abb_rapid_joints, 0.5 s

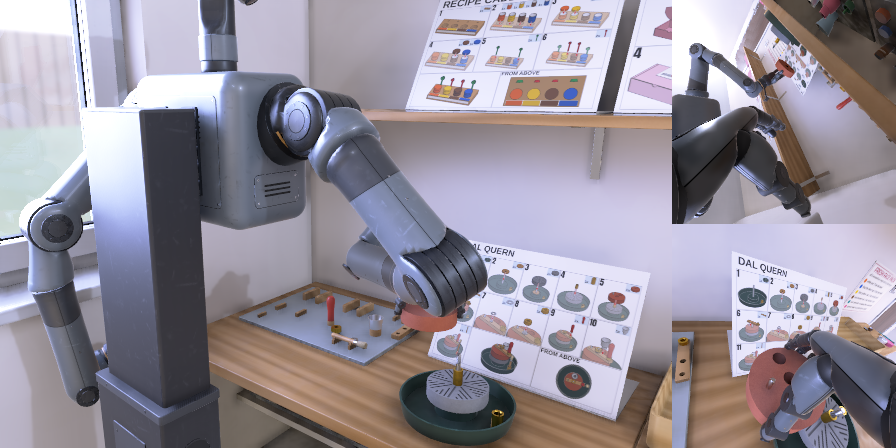R joints -7 55 -49 131 -15 -78 113, 409 -209 172, 19 18 -96, 75 -66 3, 96, tips 14 -13 121, 30 114 119, 6 117 121, -18 111 118. L joints -53 13 -20 63 -9 104 -91, 91 265 114, 88 34 32, -28 94 -22, 96, tips 17 13 122, 29 -106 123, 6 -107 125, -18 -107 121. Torso joints 851. Base. Camera -547 -792 614, 73 64 -23, 66 -75 0
T_ROB_R: MoveAbsJ [-7.2,55.0,-49.2,131.2,-15.1,-78.0,113.0], vmax, fine, tool0;
T_ROB_R: g_MoveTo 96.0;
T_ROB_R: Set_thumb [13.5,-12.9,120.6];
T_ROB_R: Set_index [30.0,114.2,119.3];
T_ROB_R: Set_middle [5.6,116.8,120.7];
T_ROB_R: Set_ring [-18.4,110.8,118.1];
T_ROB_L: MoveAbsJ [-52.8,13.3,-19.8,62.6,-9.5,103.6,-90.6], vmax, fine, tool0;
T_ROB_L: g_MoveTo 96.0;
T_ROB_L: Set_thumb [16.8,12.6,122.0];
T_ROB_L: Set_index [29.1,-106.0,123.5];
T_ROB_L: Set_middle [5.6,-106.9,124.6];
T_ROB_L: Set_ring [-18.0,-107.0,121.0];
Set_torso [851.5];
Set_base [0.0,0.0,0.0];

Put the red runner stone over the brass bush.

T_ROB_R: MoveAbsJ [-27.8,69.8,-34.1,138.9,-14.6,-73.4,125.3], vmax, fine, tool0;
T_ROB_R: Set_thumb [14.4,23.4,125.3];
T_ROB_R: Set_index [28.9,103.3,123.7];
T_ROB_R: Set_middle [5.6,102.0,123.2];
T_ROB_R: Set_ring [-17.4,95.1,121.8];
T_ROB_L: MoveAbsJ [-52.8,13.4,-19.8,62.6,-9.4,103.6,-90.5], vmax, fine, tool0;
T_ROB_L: Set_index [29.1,-105.9,123.5];
